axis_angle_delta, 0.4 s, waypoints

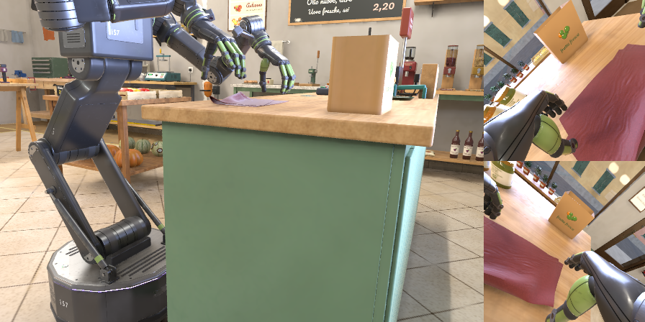R 566 -118 957, 6 1 -100, 100 0 6, 96, tips 15 -11 123, 21 105 124, 4 105 126, -13 106 121, -28 102 103. L 603 131 919, 0 1 -100, -99 15 1, 57, tips 15 -11 124, 21 -83 125, 4 -83 125, -12 -83 121, -28 -85 109. Camera 1068 -929 948, -46 86 -23, 88 48 2

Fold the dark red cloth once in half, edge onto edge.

right position: 0.0 0.0 0.0; rotation: -0.23 0.97 0.03 0.1; thumb: 0.0 0.0 0.0; index: 0.0 0.0 -0.1; middle: 0.0 0.0 0.0; little: -0.1 0.2 -0.1
left position: 0.4 -0.3 -2.6; rotation: 0.00 0.02 -1.00 4.0; thumb: 0.0 0.0 0.0; index: 0.0 0.1 0.0; middle: 0.0 0.0 0.0; little: 0.0 0.0 0.0
